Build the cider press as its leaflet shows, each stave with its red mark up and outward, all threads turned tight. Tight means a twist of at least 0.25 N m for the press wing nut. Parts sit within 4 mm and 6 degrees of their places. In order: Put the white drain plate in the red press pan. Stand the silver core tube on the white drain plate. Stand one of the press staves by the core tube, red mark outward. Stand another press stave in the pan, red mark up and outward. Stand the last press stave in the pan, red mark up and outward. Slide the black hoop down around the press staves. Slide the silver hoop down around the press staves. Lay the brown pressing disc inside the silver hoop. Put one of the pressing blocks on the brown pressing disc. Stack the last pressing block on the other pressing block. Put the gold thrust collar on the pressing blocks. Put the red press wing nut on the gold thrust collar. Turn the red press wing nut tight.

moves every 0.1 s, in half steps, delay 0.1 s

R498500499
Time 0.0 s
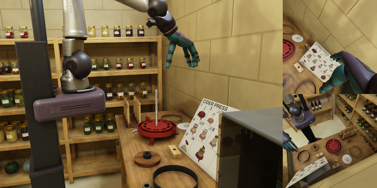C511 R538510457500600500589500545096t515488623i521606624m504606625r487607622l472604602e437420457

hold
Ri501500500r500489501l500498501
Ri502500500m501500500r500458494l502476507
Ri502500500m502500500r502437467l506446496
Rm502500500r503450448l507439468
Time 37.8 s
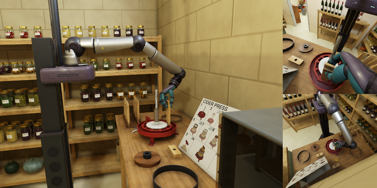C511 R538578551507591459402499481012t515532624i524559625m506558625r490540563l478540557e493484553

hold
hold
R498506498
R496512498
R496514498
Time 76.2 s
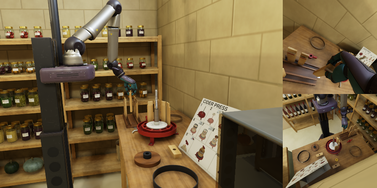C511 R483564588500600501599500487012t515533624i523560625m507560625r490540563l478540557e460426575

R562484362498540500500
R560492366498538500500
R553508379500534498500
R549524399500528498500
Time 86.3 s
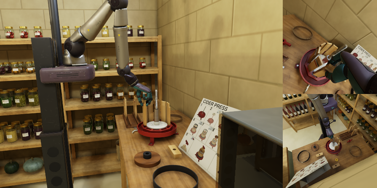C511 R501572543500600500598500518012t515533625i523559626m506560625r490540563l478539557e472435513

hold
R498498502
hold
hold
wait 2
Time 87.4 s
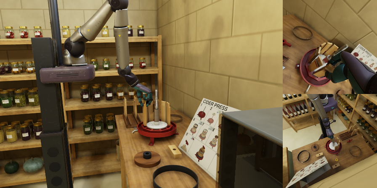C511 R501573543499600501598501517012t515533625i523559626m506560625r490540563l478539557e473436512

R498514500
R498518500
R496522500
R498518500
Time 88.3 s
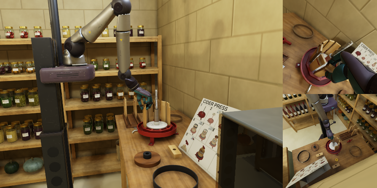C511 R501577544499600501598501517012t515533625i523559626m506560625r490540563l478539557e476441512

R498512500
R498514500
R498510500t501503499i500499499r500501499
R498506500t500501500i500499500m500499500r500500499
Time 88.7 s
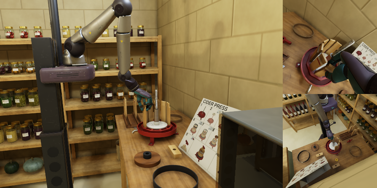C511 R501580544499600501598501517012t515533625i523559626m506560625r490540563l478539557e477443512

Rt500499500i500501500m500501500r500500501
Rt500497500i500503500m500504500r500500501
Rt500495500i500505500m500506500
Rt500495500i500507500r500500501l500500501
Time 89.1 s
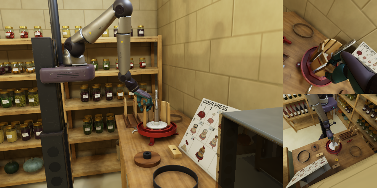C511 R501580544499600501598501517020t515529625i524563626m506564625r490540564l478539557e477444512

Rt500497500i500505500m500503500r500500502l500500502
hold
R498494498
R498474498l501500501
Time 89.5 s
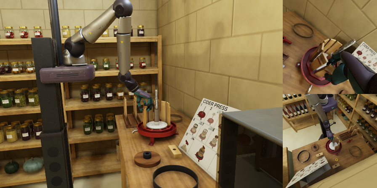C511 R501580544499600501598501517024t515527625i524567626m506566625r490540565l478539559e477444512

R498450500m500501500
R496428506502500502500
R493422518504500504500
R491440552510500514500
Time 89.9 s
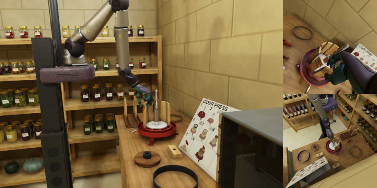C511 R501568545498600502598502517025t515527625i524567626m506567625r490540566l479539559e471433514

R485464592515500522500
R480484623519502529500
R478492635519502527500
R476496637515502522500
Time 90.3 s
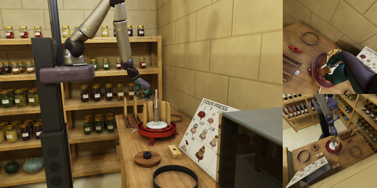C511 R498565566482598513597515517025t515527625i524567626m506567625r490540566l479539559e469427525

R474500637512502516500
R474504637508502510500
R472506639504500506500
R472506639500498500500e490508638
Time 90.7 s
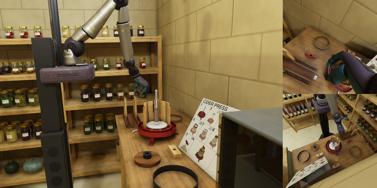C511 R493566591476596517596521518025t515527625i524567626m506567625r490540566l479539559e471428545

R470508639496498494500e474508649
R470510637492498488500e457512661
R470512639488498484500e435516670
R470516639485496478500
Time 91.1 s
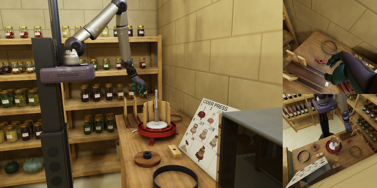C511 R489568615482598512597515518025t515527625i524567626m506567625r490540566l479539559e465429572

R470524637483496473500
R471534621483496472500
R473542599483498473500
R482544560
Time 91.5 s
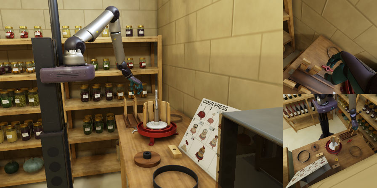C511 R485573634496600503598503519025t515527625i524567626m506567625r490540566l479539559e451437598

R491538526
R498524504
hold
hold
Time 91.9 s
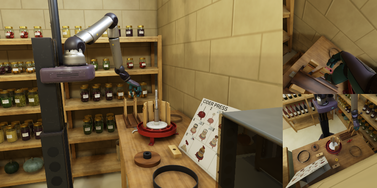C511 R485579638500600500598500519025t515527625i524567626m506567625r490540566l479539559e449443603

hold
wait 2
R498498496
R498508496
R498524496
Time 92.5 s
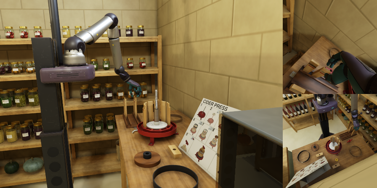C511 R485579638500600500598500519025t515527625i524567626m506567625r490540566l479539559e449443603

R500542496t500503500i500498500m500499500
R500550498500500498500t500504499r500500499l500500499
R500550498t500502500r500500501l500500501
R498540498t500503499i500498499m500499499r500500499l500500499
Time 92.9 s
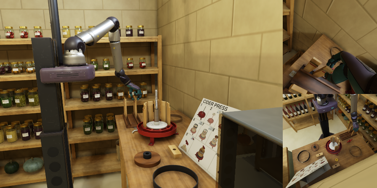C511 R485588638500600500598500519021t515530624i524565626m506566625r490540566l479539559e452450606

R498526498t500503500i500494500m500495500r500500501l500500501
R498512496t500504500i500495500
Ri500496500
Rt500503500i500494500m500495500
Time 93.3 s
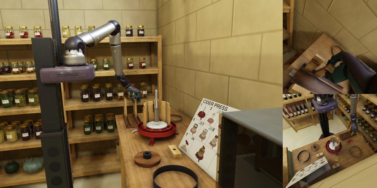C511 R485591637500600500598500519013t515533624i524560626m506561625r490540566l479539560e452454607

Rt500499500i500499500m500495500
Rm500495500
Rt500504499i499497499m500500499r500500499l500500499
Rr500500498l500500498
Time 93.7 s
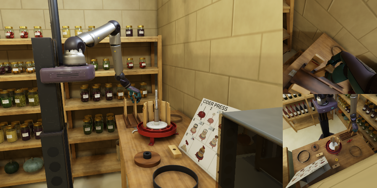C511 R485590637500600500598500519012t515531624i524558626m507558626r490540566l478539560e452454607

R498486498r500500497
R498464498l501501498
R498438498
R498424498
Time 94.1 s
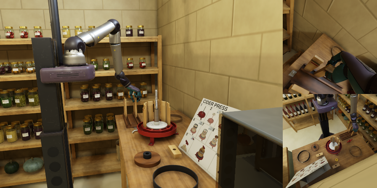C511 R485586637500600500598500519012t514532624i523558626m507560625r490540563l479540557e451449606

R504420484500496500500
R517422460500488500500
R528432425500478500500
R533446393500472500500
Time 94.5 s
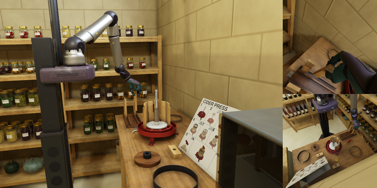C511 R487572632501600500597499525011t514533624i523558626m507560625r490540563l479540557e450437597

R526460369500468500500e567452384
R512470358500466500500e576462368
R498476356500466500500e572470358
R488482356500468500500t502504499i500498499r500500499l500500499
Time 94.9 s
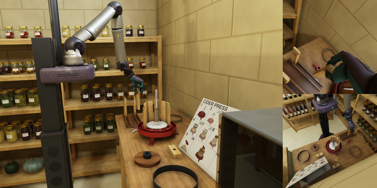C511 R491566609501600500590499543011t514533624i523558626m507560625r490540563l479540557e462429576

R480484357500470502500
R476486357500474502500
R476488357502476500500
R478490355502478500500
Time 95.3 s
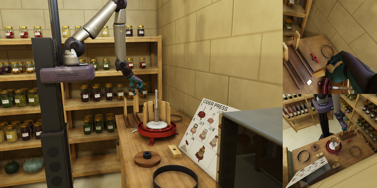C511 R488564584501600500582500557011t515533624i524558626m507560625r490540562l479540556e469426551

R486492354502478500500
R494492354500480500500
R506496356500482500500
R520498359500486500500
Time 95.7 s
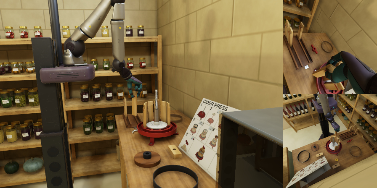C511 R486563559501600500574499567011t515533624i524558626m507560625r490540562l479540556e467425523

R540500363500488500500
R560502370500490500500
R569510386500492500500e467528407
R571518410498494500500e497532450
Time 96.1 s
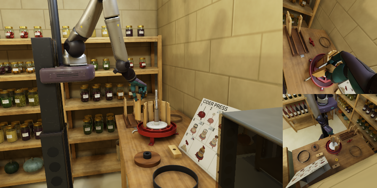C511 R496563536501600501570499571011t515533624i524558626m507560625r490540562l479540556e458428499

R561526452e523534483
R552528497e532536497
R537528521e532536499
R519528523500500500500e526532495
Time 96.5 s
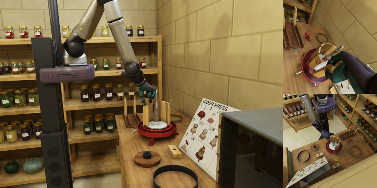C511 R506569532500600500569499573011t515533624i524558626m507560625r490540562l479540556e462434497

R506522512e516526492
R500512504
hold
hold
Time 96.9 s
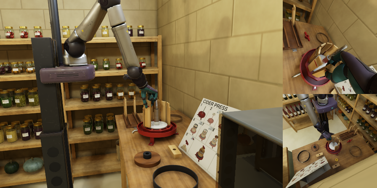C511 R507572533500600500569499573011t515533624i524558626m507560625r490540562l479540556e464437496

hold
R498500502500504496500
R498500502498506494500
R496502502e494508486
R496502502
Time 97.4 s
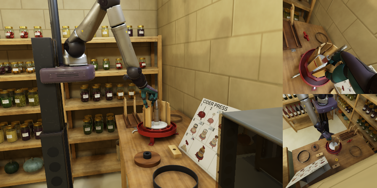C511 R507572533503600500570498571011t515533624i524558626m507560625r490540562l479540556e464438495

R496506502
R498510500
R498512500
R498514500
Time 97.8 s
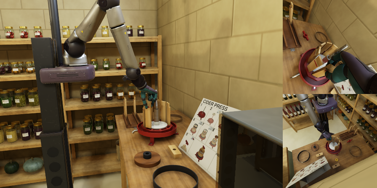C511 R507573533503600500571498571011t515533624i524558626m507560625r490540562l479540556e464439494

R498518500
R498522500
R498518500
hold
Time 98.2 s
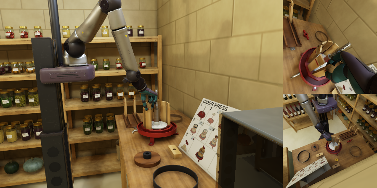C511 R507577533503600500571498571011t515533624i524558626m507560625r490540562l479540556e466442494

hold
hold
R496506502
R498514502
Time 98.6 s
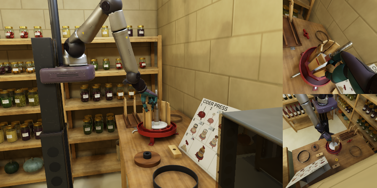C511 R507578533503600500571498571011t515533624i524558626m507560625r490540562l479540556e467443494

R498516502
R498510500t500502499
R498504500t500501500i500499500
Rt500499500i500501500m500501500
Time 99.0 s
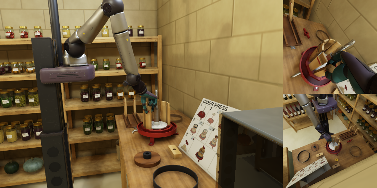C511 R507580533503600500571498571013t515532624i524559626m507560625r490540562l479540556e468445494

Rt500497500i500504500m500504500
Rt500495500i500506500m500506500
Ri500507500r500500502l500500501
Rl500500502
Rr500500502l500499502
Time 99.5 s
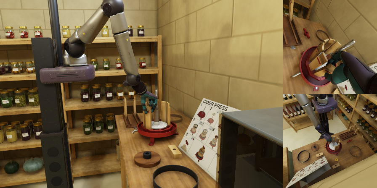C511 R507580533503600500571498571023t515528624i524565626m507566625r490540563l479540557e468445494

R498494500r500500502l500500502
R498472500l500500501
R498446500m500501500
R498420500
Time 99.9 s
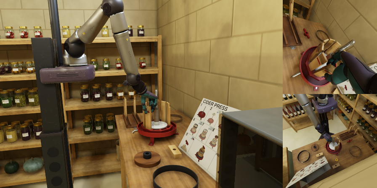C511 R507578533503600500571498571024t515527624i524567626m507566625r490540566l478540559e466442494

R494410506500502500500
R483412538502508500500l501499501
R468426573502512500500
R455452605500516502500
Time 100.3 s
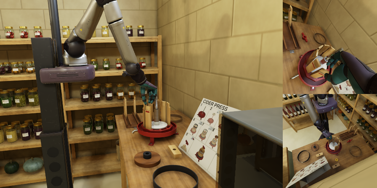C511 R505561539503600500573497568025t515527624i524567626m507567625r490540566l479539560e458428500

R449474617500518502500
R446492625500522502500
R444498628500524500500
R442504630498524500500
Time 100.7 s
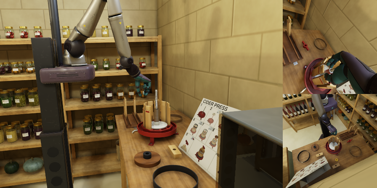C511 R497558557502600501580498560025t515527624i524567626m507567625r490540566l479539560e463421526

R440508632498524500500
R440512632498524500500
R440514632500524502500
R440516632500524502500
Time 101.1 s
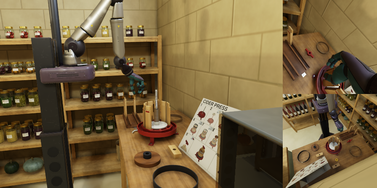C511 R486560584502600499588499547025t515527624i524567626m507567625r490540566l479539560e463422556

R440518634500524500500
R440522634500524500500
R440526634500524500500e448532627
R440530632502524502500e449540613
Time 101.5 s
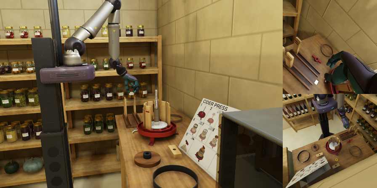C511 R478563605501600499594499535025t515527624i524567626m507567625r490540566l479539560e455426581

R440536628502522502500e453546603
R445546616500520502500e459556595
R451554601500518500500
R466554569500514500500
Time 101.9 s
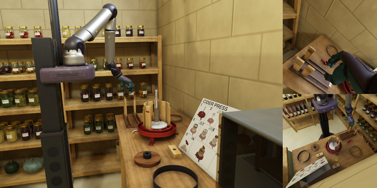C511 R468570627500600500597500523025t515527624i524567626m507567625r490540566l479539560e448435598

R483548536
R496530510
R498514498
hold
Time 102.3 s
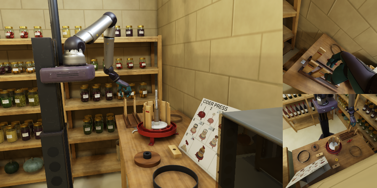C511 R465578634500600499598500518025t515527624i524567626m507567625r490540566l479539560e448442603

hold
R498500498
hold
R500512498
R500528496t500503500i500497500m500498500
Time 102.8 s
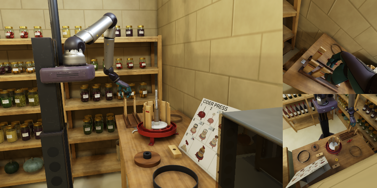C511 R465579634500600500598500518025t515527624i524567626m507567625r490540566l479539560e448443604

R500544496t500503499m500499500l500500499
R500552496t500501500l500501500
R498548496t500502500i500498500
R498538498t500499501i500498500
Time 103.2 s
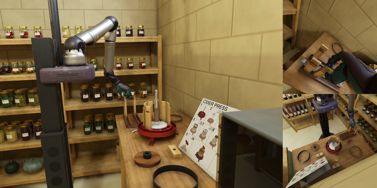C511 R465587634500600500598500518020t515529624i524564626m507566625r490540566l479539560e450450607

R498524498t500504500i500494499m500496500
R498510498t500505500i500494500
Rt500506500i500495500m500496500l500499500
Rt500499500i499500500m500496500
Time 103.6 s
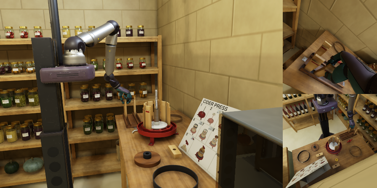C511 R465591634500600500598500518013t515533625i524559626m507562625r490540566l479539560e450454608

Rm500496500
Rt500499499m500495500
Rm500495500
Rt500503500i500499500m499500500
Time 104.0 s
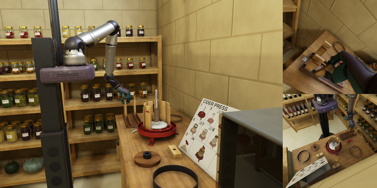C511 R465591634500600500598500518013t515531624i523559625m507558625r490540566l479539560e450453608

Rt500505499m500501499r500500499l500501499
Rr500500498l500501498
R498482498i500498499m500498499r500500497
R498456498l500500498
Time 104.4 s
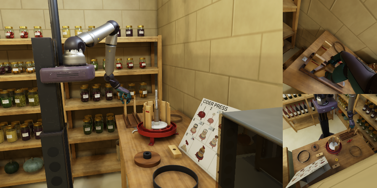C511 R465591634500600500598500518012t515533624i523559626m507559625r490540565l479540558e450453608

R498432498
R500420496500498500500
R517426476500496508500
R540438447495494520500
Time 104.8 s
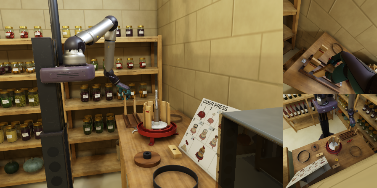C511 R465579634500600500598500519011t515532624i523558625m506558625r490540563l478539557e448441603

R559454412493492530500
R561466386491488536500
R552474369491482536500
R538478361491480532500
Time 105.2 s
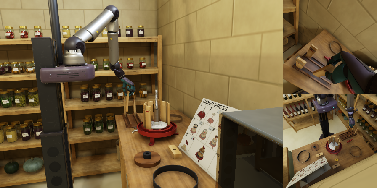C511 R474572618483598495595518524011t515532624i523558625m506558625r490540563l478539557e456430586

R522480355493476526500
R512482352493474520500
R504484350494470516500
R502486352496468510500
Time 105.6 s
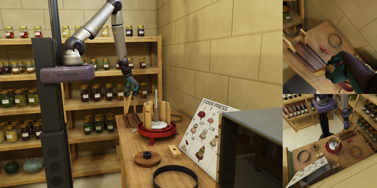C511 R478568593470594487587533536011t515532624i523558625m506558625r490540563l478539557e462424567

R500486352498464506500
R504486352500462502500
R510488354502458498500
R518488358504456494500
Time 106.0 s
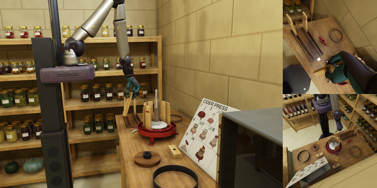C511 R479566568470593479576536554011t515532624i523558625m506558625r490540563l478539557e466422539

R528490365508452490500
R540490373512450488500
R555492382516448488500
R575492388522446487500
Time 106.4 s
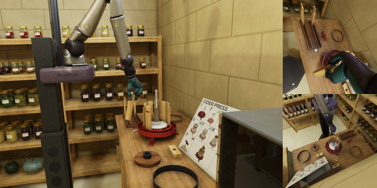C511 R485565545482596477558529576011t515532624i523558625m506558625r490540563l478539557e459426505

R595494395526444485500e437588328
R611494405530444485500
R616500423530448489500
R608510447528456493500
